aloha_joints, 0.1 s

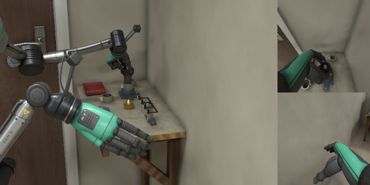R joints 7 23 4 141 11 -82 89, 493 -243 248, 65 50 -57, 58 -81 -5, 96, tips 15 -12 123, 21 106 124, 4 106 125, -13 107 122, -28 104 102. L joints 37 43 -14 80 -2 -101 124, 539 566 121, 43 26 -86, 52 -85 0, 35, tips 15 -22 124, 24 -72 125, 6 -72 125, -10 -40 59, -21 -39 54. Torso joints 270. Base. Camera 432 -1109 692, 9 92 -37, 100 -9 0
[0.641, 0.753, -0.236, 1.400, -0.031, -1.759, 2.162, 0.36, 0.015, -0.022, 0.124, 0.024, -0.072, 0.125, 0.006, -0.072, 0.125, -0.010, -0.040, 0.059, -0.021, -0.039, 0.054, 0.128, 0.404, 0.071, 2.457, 0.184, -1.432, 1.552, 1.00, 0.015, -0.012, 0.123, 0.021, 0.106, 0.124, 0.004, 0.106, 0.125, -0.013, 0.107, 0.122, -0.028, 0.104, 0.102, 0.270, 0.000, 0.000, 0.000]

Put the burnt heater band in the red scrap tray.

[0.679, 0.785, -0.248, 1.432, 0.000, -1.809, 2.141, 0.21, 0.017, -0.046, 0.117, 0.023, -0.059, 0.122, 0.006, -0.060, 0.121, -0.010, -0.041, 0.057, -0.021, -0.040, 0.052, 0.128, 0.404, 0.071, 2.457, 0.185, -1.433, 1.552, 1.00, 0.015, -0.012, 0.123, 0.021, 0.106, 0.124, 0.004, 0.106, 0.125, -0.013, 0.107, 0.122, -0.028, 0.104, 0.102, 0.270, 0.000, 0.000, 0.000]
